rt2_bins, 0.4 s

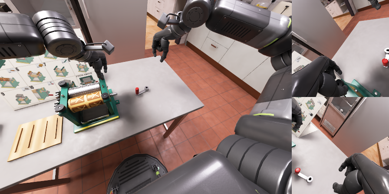R 503 -278 1011, 0 0 -100, 99 16 0, 21, tips 15 22 124, 15 72 125, 6 44 74, -10 40 66, -21 39 59. L 533 -18 959, 0 0 -100, -90 44 0, 19, tips 15 -23 125, 15 -71 125, 6 -43 74, -10 -40 66, -21 -39 59. Base. Camera 142 -37 1264, 53 -28 -80, -40 -91 6

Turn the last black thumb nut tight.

0 129 130 128 128 128 128 200 128 128 128 128 128 128 128 128 128 128 128 128 128 128 128 117 150 127 128 128 128 208 127 127 128 128 127 128 128 128 128 128 128 128 128 128 128 128 128 128
